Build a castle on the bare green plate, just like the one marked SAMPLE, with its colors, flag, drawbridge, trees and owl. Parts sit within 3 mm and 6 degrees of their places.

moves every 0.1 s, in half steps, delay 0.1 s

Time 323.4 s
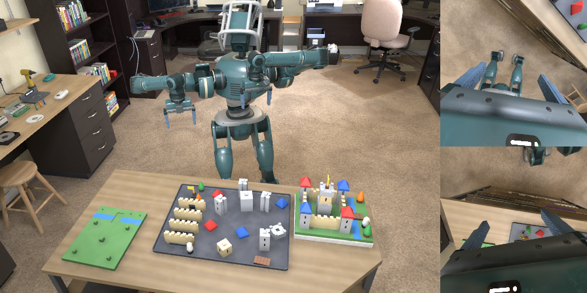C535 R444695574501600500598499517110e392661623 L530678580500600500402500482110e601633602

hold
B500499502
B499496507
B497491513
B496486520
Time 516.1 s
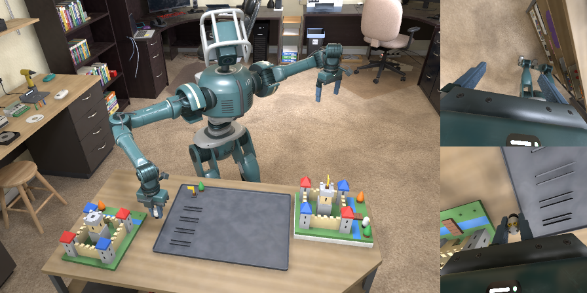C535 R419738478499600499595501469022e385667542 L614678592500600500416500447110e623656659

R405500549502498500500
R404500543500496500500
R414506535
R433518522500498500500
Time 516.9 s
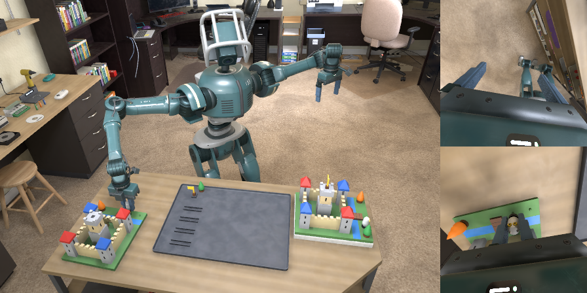C535 R390743492499600500596501473022e378660560 L614678592500600500415500447110e623656659

hold
hold
hold
R500500502500498500500
R498502502498496502500
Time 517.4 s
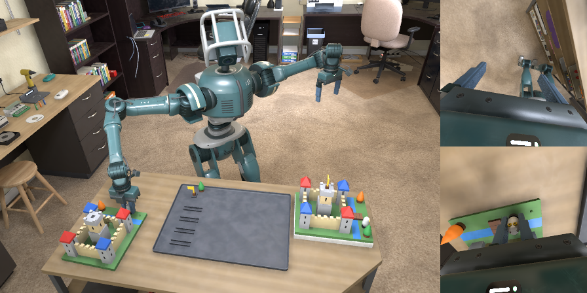C535 R390745492499600500596501473022e379661559 L614678592500600500416500447110e623656659

R498506502498494502500
R500510502
R502512500
R500512500
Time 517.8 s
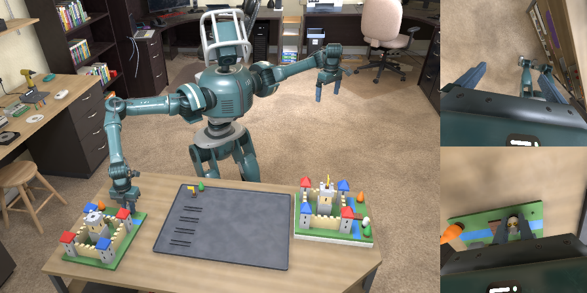C535 R389747492498600499597502476022e379660559 L614678592500600500415500447110e623656659

R500512500
R500512500
hold
hold
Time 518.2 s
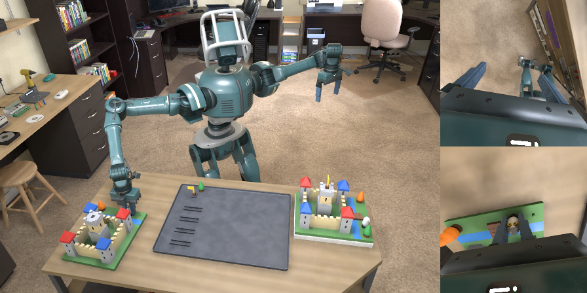C535 R389748492498600499597502476022e379661558 L614678593500600500415500447110e623656659

R500506500500500500500
hold
R500506500500500500510
R500510500
R498504498
R498472500e495504513
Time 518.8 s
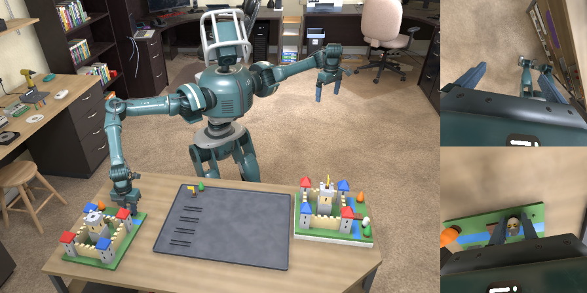C535 R389750492498600499597501476032e379661558 L614678592500600500416500447110e623656659

R500442500e493496525
R504432499498508500500
R509442498498516502500
R516466491496530501500
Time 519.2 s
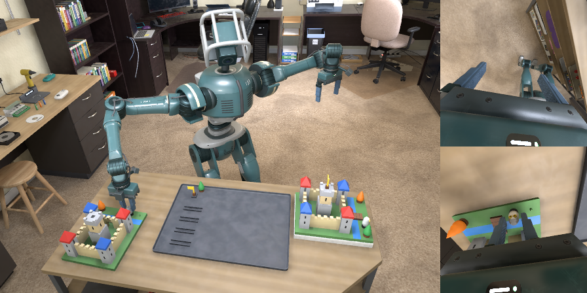C535 R390740492498600499596501474032e378660562 L614678592500600500416500447110e623656659

R525486488493546503510
R533498488491558504500
R538500491491564506500
R540500493493566507500e503508482
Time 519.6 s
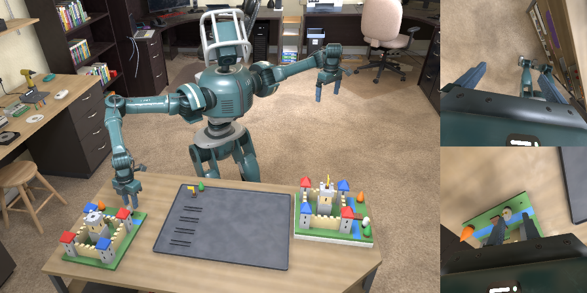C535 R394736490495600495584501446041e378659562 L614678592500600500415500447110e623656659

R540498495493566507500
R539498499495568507500
R540500504494568509500
R543500508496568509500
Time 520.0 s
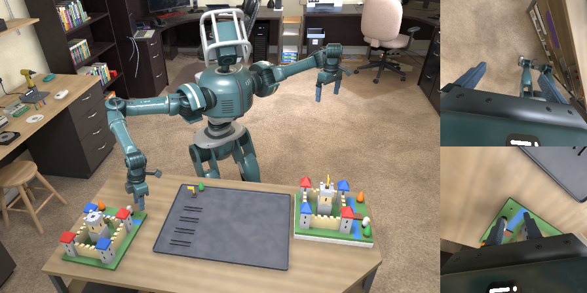C535 R403735489487599493549501413042e379660557 L614678592500600500415500447110e623656659

R542500512498568510500
R544500516498568510500
R547498519500566510500
R549498521502566511500
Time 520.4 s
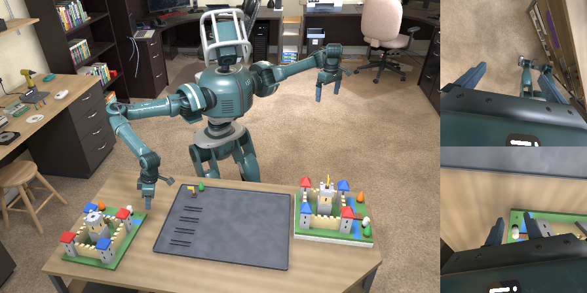C535 R412735491477597499502500400042e382663550 L614678592500600500415500447110e623656659

R550498526502568511500
R551500530504568511500
R553500534504566509500
R554498535506566509500
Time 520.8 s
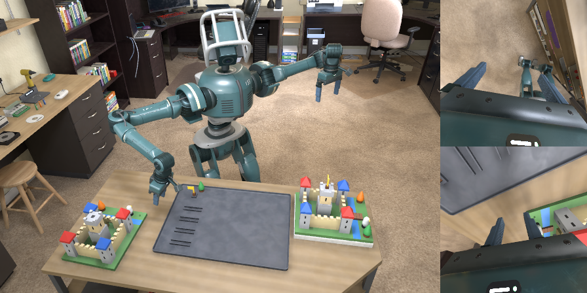C535 R422735497473595513455499411042e386668541 L614678592500600500415500447110e623656659

R558498539507568507500
R561498542507568507500
R561498544509566506500
R564498547509566504500
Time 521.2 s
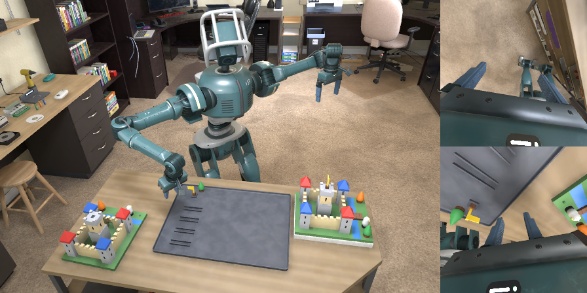C535 R434735505478593529419498442042e390671535 L614678592500600500415500447110e623656659

R566500551509568504500
R567500553510568502500
R567498553510568500500
R567498553510564500500
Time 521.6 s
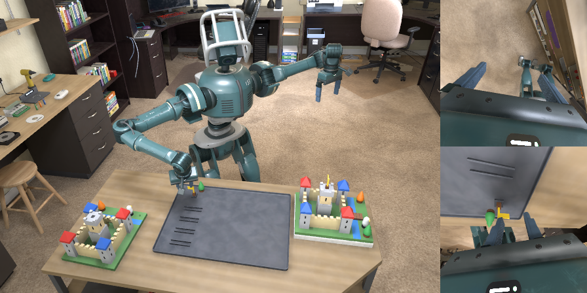C535 R448735515493590542401499487042e391673533 L614678592500600500415500447110e623656659

R564500551511558498500
R549504540509546498500
R532504526504532499500
R516502513502516498500
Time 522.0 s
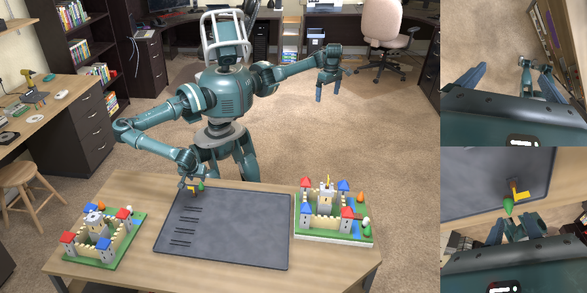C535 R461735526512588547404499528042e390672535 L614678592500600500415500447110e623656659

hold
hold
hold
hold
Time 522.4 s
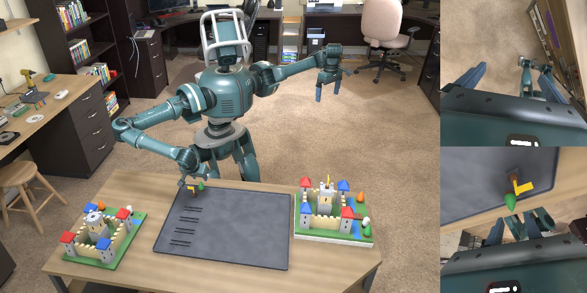C535 R463735527516587547406499535042e390672535 L614678592500600500415500447110e623656659

R500518500
R500538500
R500552500
R500554498
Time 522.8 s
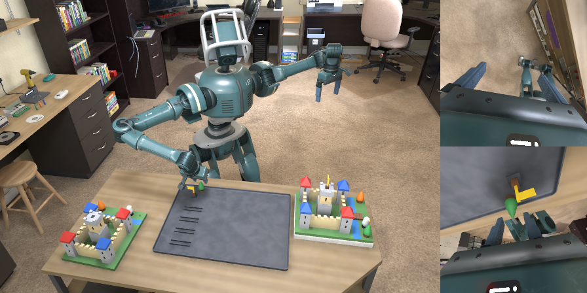C535 R463740527516587547406499534042e390673535 L614678592500600500415500447110e623656659

R502548498
R500538500500502500494
R500524500
R500514500498500500480
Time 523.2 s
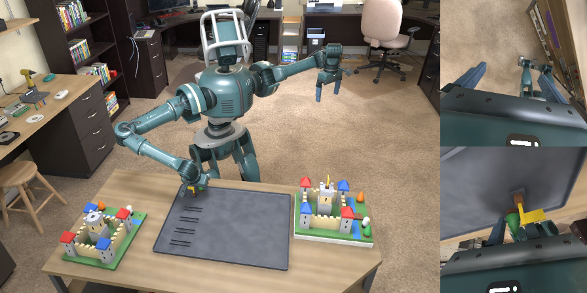C535 R463750527517587547406499535036e392676533 L614678592500600500415500447110e623656659

hold
hold
hold
R500496500
R497468495500498500500
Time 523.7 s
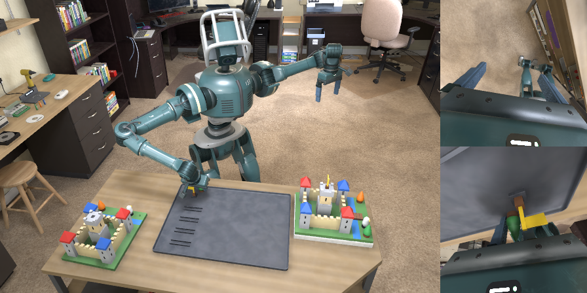C535 R463751527517587546406499535027e392676533 L614678592500600500415500447110e623656660

R494438491500496500500
R484422479500490500500
R472424464502484500500
R457448445502474500500
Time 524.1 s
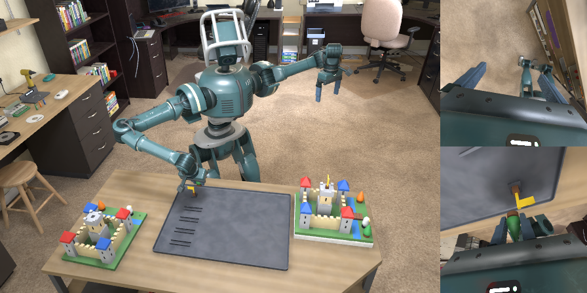C535 R461738524514587547405500530027e390673534 L614678592500600500416500447110e623656659

R444478430502464500500
R427498411500454502500
R413506398500444502500e529516465
R408508397500436502500
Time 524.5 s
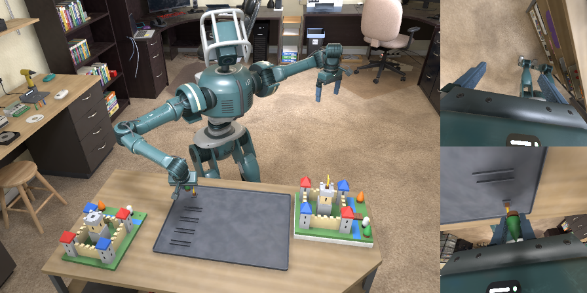C535 R448733508501587549400499503027e393675532 L614678592500600500415500447110e623656660

R406510405500432502500
R407512419500432502500
R411512432500432502500
R417512446498430502500
